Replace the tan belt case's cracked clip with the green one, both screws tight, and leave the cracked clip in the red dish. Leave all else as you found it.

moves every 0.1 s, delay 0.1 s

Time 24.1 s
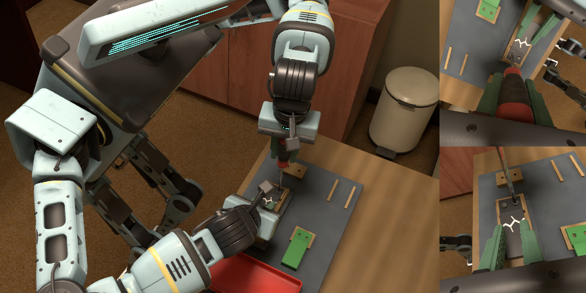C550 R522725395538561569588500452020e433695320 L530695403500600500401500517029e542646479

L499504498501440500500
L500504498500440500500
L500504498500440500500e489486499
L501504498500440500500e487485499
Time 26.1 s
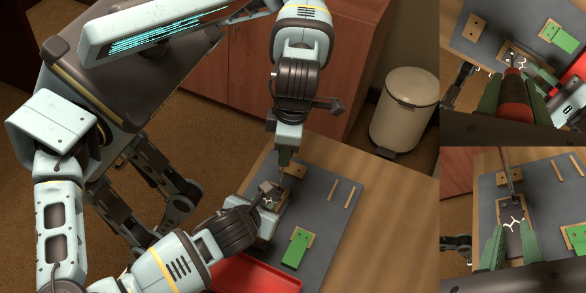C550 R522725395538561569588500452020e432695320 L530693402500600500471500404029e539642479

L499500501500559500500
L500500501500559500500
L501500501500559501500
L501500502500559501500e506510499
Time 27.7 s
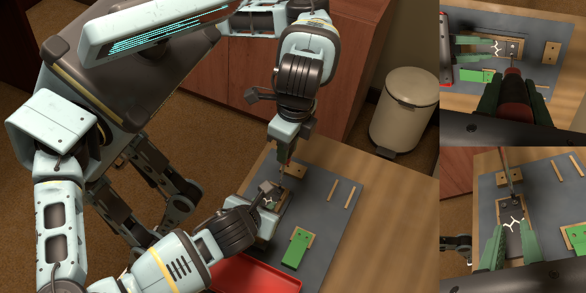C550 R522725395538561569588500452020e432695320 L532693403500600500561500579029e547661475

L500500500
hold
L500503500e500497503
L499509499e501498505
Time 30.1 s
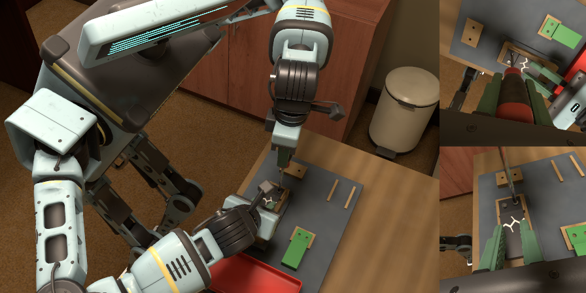C550 R522725395538561569588500452020e432695320 L531695402500600500483500401029e537639479

L501504499500440500500e486485500
L502504499500440500500e486486499
L501501500500453500500e490490499
L501496500500476500500
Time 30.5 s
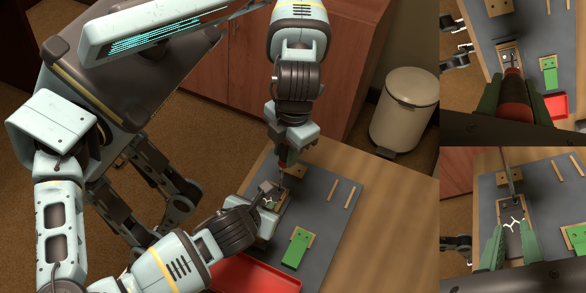C550 R522725395538561569588500452020e433695320 L531695402500600500566500425029e531633479

L500493499500502500500e505505500
L500495499500524500500e512512500
L500499500500540500500e512513500
L499500500500552500500
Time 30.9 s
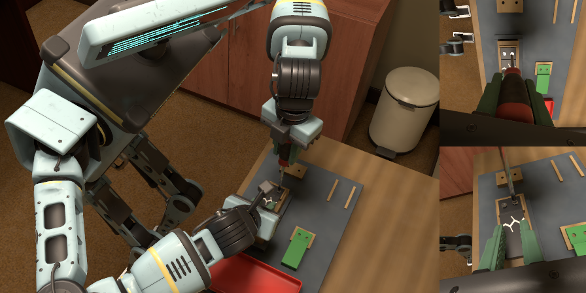C550 R522725395538561569588500452020e432695320 L531693402500600500574500432029e533634479

L499499500500558500500
L499499500500559500500
L499500500500559500500
L499500500500559500500e509513499
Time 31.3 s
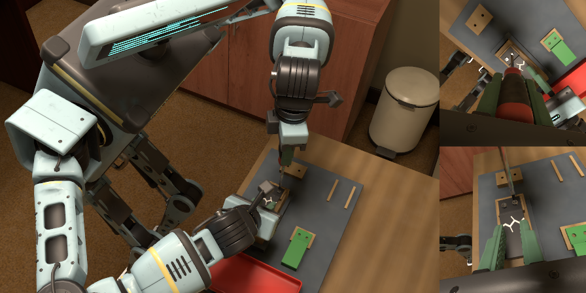C550 R522725395538561569588500452020e432695320 L531693402500600500493500400029e538641479

L500500501500559501500
L500500501500559501500
L500500501499560500500e507511501
L500500501499560500500
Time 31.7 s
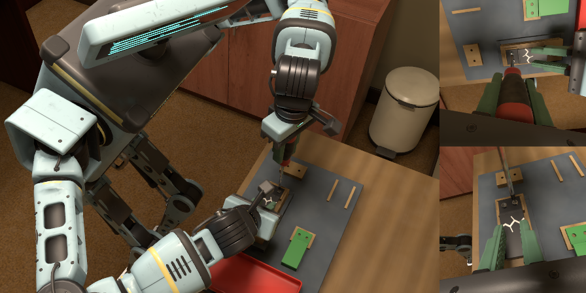C550 R522725395538561569588500452020e432695320 L530693403500600500418500442029e542647478

L500500501500559500500
L501500501500559500500
L501500501500560500500e504510498
L501500501500560500500
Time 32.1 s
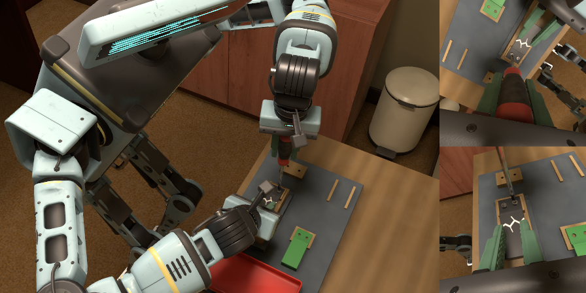C550 R522725395538561569588500452020e432695320 L531693403500600500404500528029e544652478

L501499500500559500500
L501499499500559500500
L501500499500559500500e502508497
L501500500500560500500
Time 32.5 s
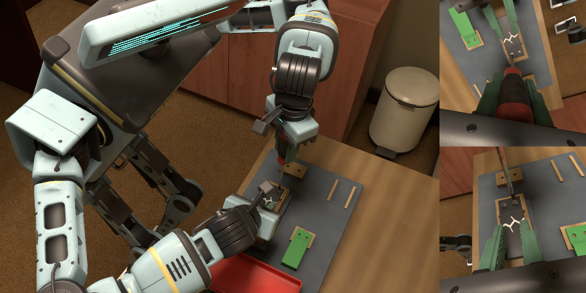C550 R522725395538561569588500452020e433695320 L531692403500600500462500593029e546657476

L501500500500560500500
L501500499500559500500
L501500499500546500500
L501500499500522500500
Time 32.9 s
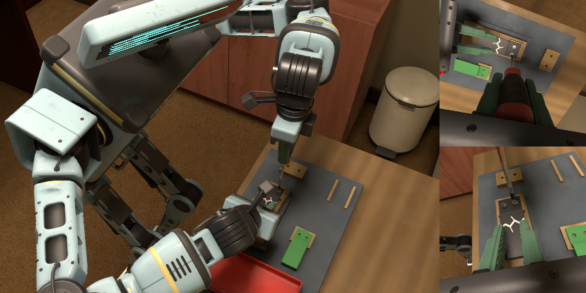C550 R522725395538561569588500452020e432695320 L531692403500600500549500587029e547660475

L500500500500506500500
hold
hold
L500506499e500495504
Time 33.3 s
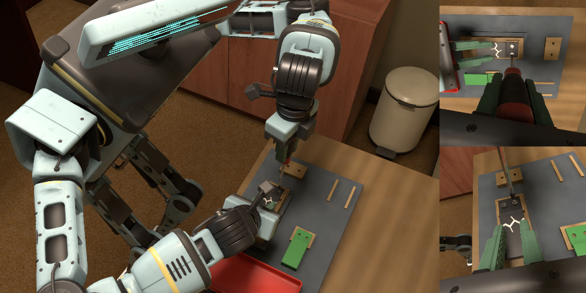C550 R522725395538561569588500452020e432695320 L531692403500600500565500576029e547661475

L500511499500497500500e500492506
L500508500500483500500e499492503
L499504500500467501500e500498501
L499503500500454501500e500499500
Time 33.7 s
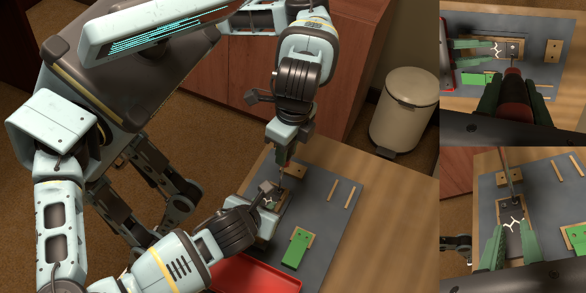C550 R522725395538561569588500452020e433695320 L531695403500600500557500582029e547659476

L499503500500445501500
L499503500500441501500
L499503500500440501500
L499503500500440501500
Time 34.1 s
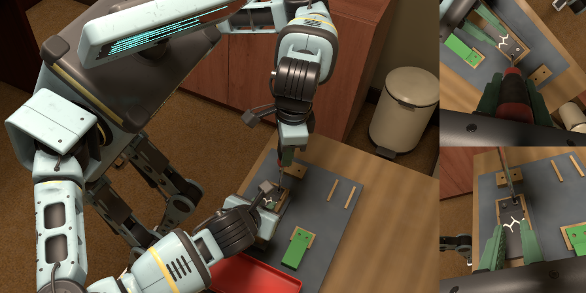C550 R522725395538561569588500452020e433695320 L531695403500600500483500599029e546656477

L499503499500440501500e496488503
L499503499500440501500
L499503498500439500500
L499503498500439500500
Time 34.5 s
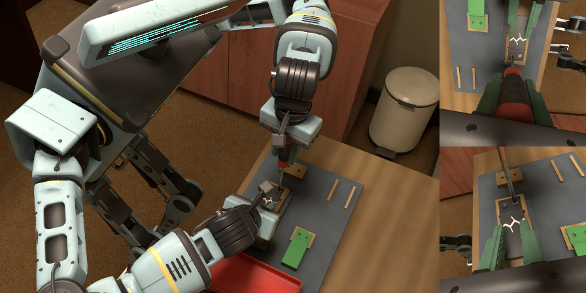C550 R522725395538561569588500452020e433695320 L531695403500600500413500549029e544651478

L499503498500440500500
L500503498500440500500
L500503498500440501500e493487502
L501503498500440500500
